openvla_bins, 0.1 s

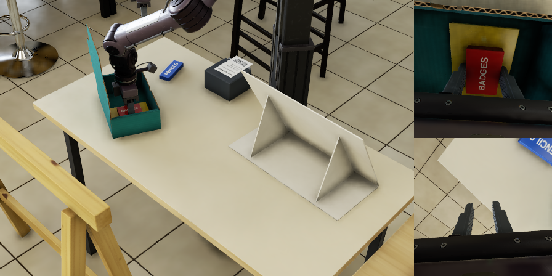R -225 -430 2208, 0 76 65, 13 64 -76, 30. L -251 -87 1981, 0 76 65, 32 61 -72, 49. Base. Camera 1240, 0 -76 -65

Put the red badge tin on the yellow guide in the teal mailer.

128 128 128 128 128 128 69 128 128 128 128 128 128 149 128 128 128
